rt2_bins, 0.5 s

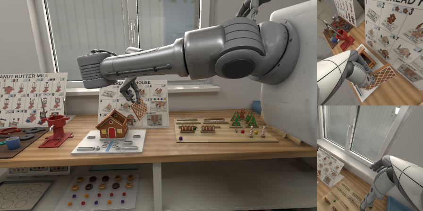R 539 -53 1395, 17 28 -94, 98 4 19, 104, tips 9 -10 133, 25 112 135, 7 113 135, -11 113 131. L 631 446 1037, -12 -40 -91, -34 -85 41, 0, tips 17 -41 134, 18 -58 136, 7 -49 68, -11 -46 60. Base. Camera -309 477 1281, 95 -15 -27, -16 -99 -2

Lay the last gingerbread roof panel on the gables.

0 128 128 128 128 128 128 0 128 128 128 128 128 128 128 128 128 128 128 128 121 198 126 118 145 176 255 128 128 128 128 128 128 128 128 128 128 128 128 128 128 128
